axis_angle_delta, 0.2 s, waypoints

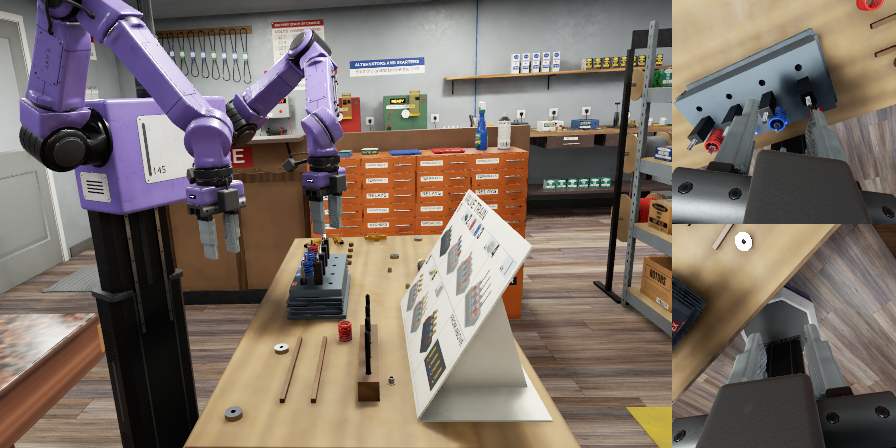R 413 -151 218, 1 0 -100, -10 -99 0, 38. L 475 100 209, -1 0 -100, -7 -100 0, 46. Base. Camera 1084 -742 474, -55 80 -25, 83 56 -5

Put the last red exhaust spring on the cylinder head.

right position: 1.7 -6.1 1.0; rotation: 0.12 0.72 0.68 0.4
left position: 4.2 -4.4 -4.0; rotation: -0.09 -0.39 -0.92 1.4
